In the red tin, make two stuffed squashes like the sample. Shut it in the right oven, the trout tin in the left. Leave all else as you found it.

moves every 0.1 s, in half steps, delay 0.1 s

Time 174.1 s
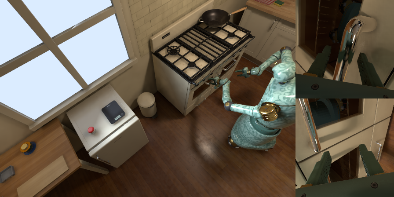C559 R712883543439564547551577461052e801809542 L635885524453564560460423551050e650846418

L543442443
L549440437500500500512
L551442436e500522468
L551444436e504522472
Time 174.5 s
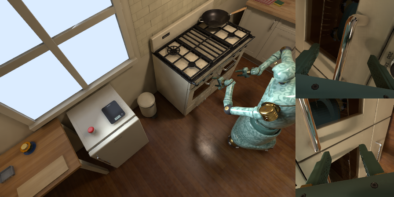C559 R712883542439564547551577461052e801809542 L644873512453564561460423551089e648851410

L546440441e513522483
L540428449e521518497
L527440466e519510505
L512472484e510504506
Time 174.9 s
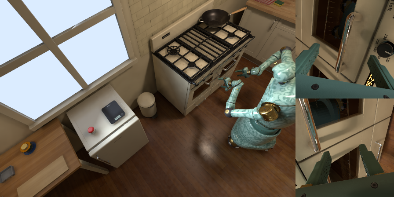C559 R712883543439564547551577461052e801809542 L654859500453564561461423551089e652855408

Le502500503
hold
hold
hold
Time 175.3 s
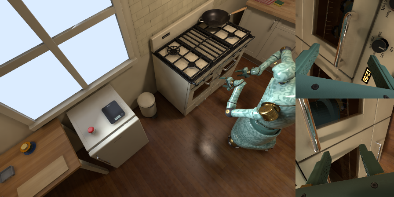C559 R712883542439564547551577461052e801809542 L654857499453564560460423551089e652855408

hold
hold
hold
hold
